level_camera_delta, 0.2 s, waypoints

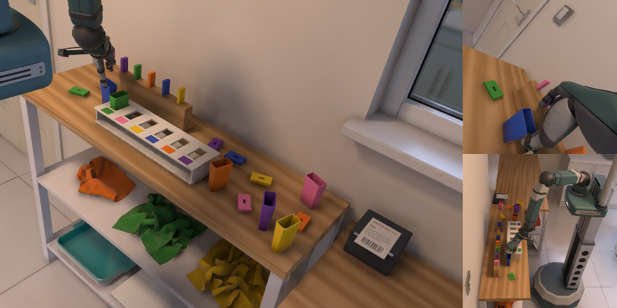R -286 627 1213, 12 98 17, 0 -17 98, 45, tips 15 6 124, 15 87 125, 6 43 74. Camera 737, 9 58 81, 99 -15 0

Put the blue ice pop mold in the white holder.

R499502500498477477499t500500500i500500500m500500499
